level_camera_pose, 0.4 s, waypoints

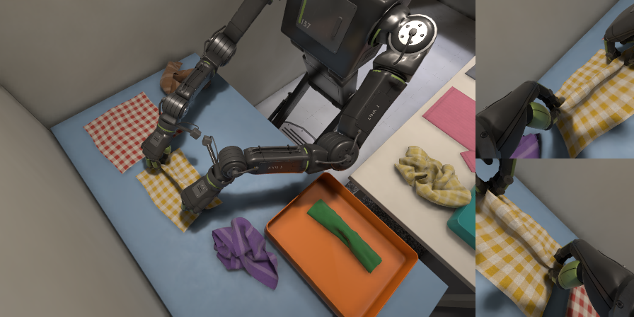R -219 816 400, -6 100 -8, -63 -10 -77, 0, tips 16 42 122, 23 55 125, 6 56 124, -10 43 56, -22 42 51. L -89 774 251, -4 100 -3, 86 5 51, 0, tips 16 -44 121, 24 -56 124, 6 -56 124, -10 -43 56, -22 -42 51. Base. Camera 830, 5 88 46, 100 -5 0
R445704350494600492437490423000t500500500i500500500m500500500r500500500l500500500 L478693313496600497586505551000t500500500i500500500m500500500r500500500l500500500 B500500500

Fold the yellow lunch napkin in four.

R445697350494600492437491423000t501510497i499494498m500494498l501499500 L478689313495600497586506551000t501492497i499505498m500504498
